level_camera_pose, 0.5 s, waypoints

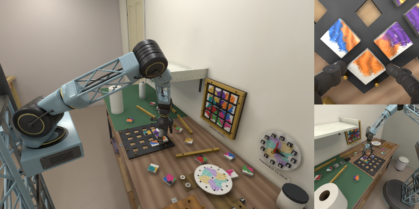R 54 715 974, -1 100 1, 36 0 93, 71, tips 0 -49 176, 30 100 175, 0 46 178, -30 98 175. Base. Camera 1734, 0 42 91, 100 -1 0
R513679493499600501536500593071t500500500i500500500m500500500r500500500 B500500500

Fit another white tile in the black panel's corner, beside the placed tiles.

R513682493499600501536500593057t500505500m500492499
